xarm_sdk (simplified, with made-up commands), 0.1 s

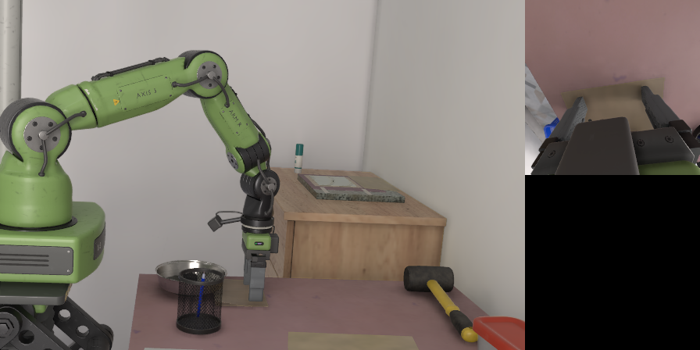R 441 170 13, 0 0 -100, 0 -100 0, 94. Camera 247 -1250 493, 14 98 -17, 99 -13 7
arm.set_servo_cartesian([440.6, 169.9, 13.3, 180.0, -0.2, 0.0])
arm.set_gripper_position(847)

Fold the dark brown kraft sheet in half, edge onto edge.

arm.set_servo_cartesian([438.5, 170.0, 11.9, 180.1, 0.1, 0.1])
